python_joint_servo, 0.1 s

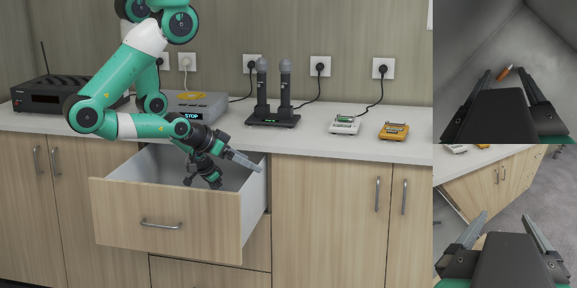R joints -2 -57 139 -3 -26 4, 191 -200 330, 83 0 -56, 0 -100 0, 80. L joints 8 -1 46 -2 -20 3, 277 239 16, 43 7 -90, 15 -99 0, 62. Torso joints 307. Base. Camera -403 -1554 916, 33 88 -34, 93 -36 -4
right.servo_j([-0.030, -1.001, 2.420, -0.057, -0.448, 0.067])
right.gripper.move(0.080)
left.servo_j([0.133, -0.012, 0.805, -0.029, -0.342, 0.046])
left.gripper.move(0.062)
torso.move(0.307)
base.move(0.000, 0.000, 0.000)

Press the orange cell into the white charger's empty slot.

left.servo_j([0.133, -0.009, 0.800, -0.029, -0.339, 0.046])
left.gripper.move(0.022)
